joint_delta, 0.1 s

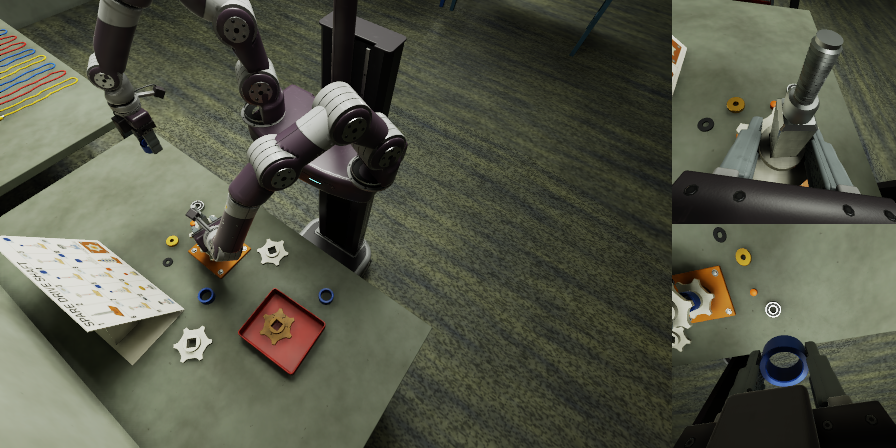R joints 38 10 24 109 1 37 -37, 325 -395 315, 0 1 -100, -3 -100 -1, 47. L joints -26 41 59 52 -98 -54 -146, 390 -167 167, -19 -79 -58, -97 23 0, 47. Torso joints 801. Base. Camera 585 408 1001, -45 -27 -85, -57 82 4

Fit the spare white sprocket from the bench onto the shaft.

R500501500499500501501490 L500560493461512503481490
